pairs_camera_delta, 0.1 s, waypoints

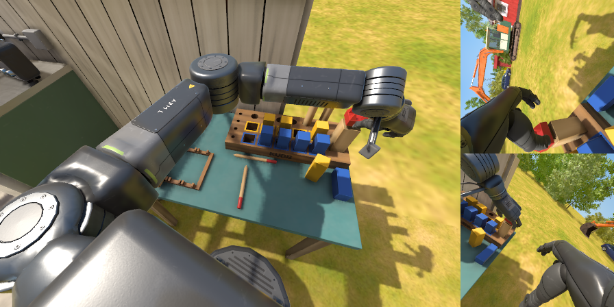R 494 73 258, 8 45 89, 26 -87 41, 96, tips 15 -12 123, 23 106 124, 6 106 125, -10 40 67, -21 39 60. L 400 -69 484, 18 2 98, -96 -19 18, 63, tips 14 -7 124, 24 -86 126, 6 -86 126, -10 -42 60, -22 -40 55. Base. Head 31 50. Camera 601, -4 -59 -80

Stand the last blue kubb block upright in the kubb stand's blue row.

R: position x=+0 y=+0 z=+0 rotation rx=-0.1 ry=+0.1 rz=+0.1 thumb thumb_x=+0 thumb_y=+0 thumb_z=+0 index index_x=-1 index_y=+0 index_z=+0 middle middle_x=-1 middle_y=+0 middle_z=+0 ring ring_x=+0 ring_y=+0 ring_z=+0 little little_x=+0 little_y=+0 little_z=+0 | L: position x=-4 y=+32 z=+2 rotation rx=-0.4 ry=-0.2 rz=+0.2 grip=+1 thumb thumb_x=+0 thumb_y=+0 thumb_z=+0 index index_x=+0 index_y=-1 index_z=+0 middle middle_x=+0 middle_y=-1 middle_z=+0 ring ring_x=+0 ring_y=+1 ring_z=+4 little little_x=+1 little_y=+0 little_z=+1 | base forward=+0 left=+0 turn_left=+0.0 | head pan=-0.4 tilt=-0.1
